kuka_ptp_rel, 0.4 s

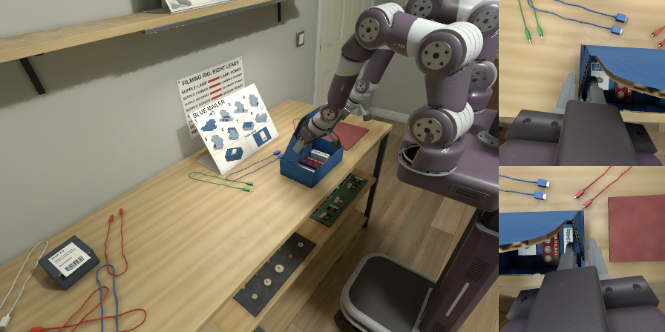R joints -16 9 57 96 32 -16 -25, 469 -108 173, 53 0 -85, 12 -99 7, 22. L joints -11 10 56 96 23 -15 -21, 477 132 170, 53 0 -85, -13 -99 -8, 22. Torso joints 796. Base. Camera -17 899 751, 58 -57 -58, -74 -66 -9

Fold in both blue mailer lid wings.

R: PTP_REL {A1 0.05, A2 0.86, A3 -1.36, A4 0.20, A5 1.24, A6 0.88, A7 -1.49}
R: GRIP(0.3)
L: PTP_REL {A1 -0.05, A2 0.07, A3 -0.01, A4 -0.27, A5 -0.05, A6 0.32, A7 0.03}
L: GRIP(0.3)
